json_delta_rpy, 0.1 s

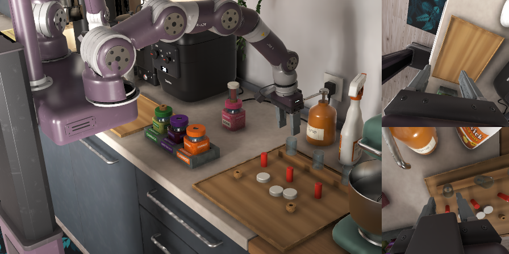R 613 -238 122, 12 -1 -99, -9 -100 0, 52. L 323 379 179, -1 -1 -100, 99 16 -1, 69. Base. Camera -495 -1311 914, 51 73 -46, 81 -59 -5

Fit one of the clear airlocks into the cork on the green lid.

{"right": {"position": {"x": 1.0, "y": -1.5, "z": -0.9}, "rotation": {"roll": -0.1, "pitch": 0.0, "yaw": -0.2}}}
